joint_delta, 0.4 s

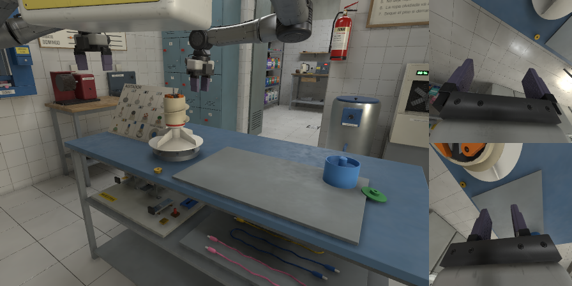R joints 74 16 -94 98 74 -81 21, 463 19 297, 0 6 -100, 88 -48 -3, 39. L joints 1 64 -4 144 72 -109 52, 289 344 375, 0 0 -100, 0 -100 0, 94. Torso joints 508. Base. Camera -438 -314 404, 90 27 -33, 29 -96 1

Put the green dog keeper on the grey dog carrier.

R461655492606462541492500 L500500499500499499500500 B500500500
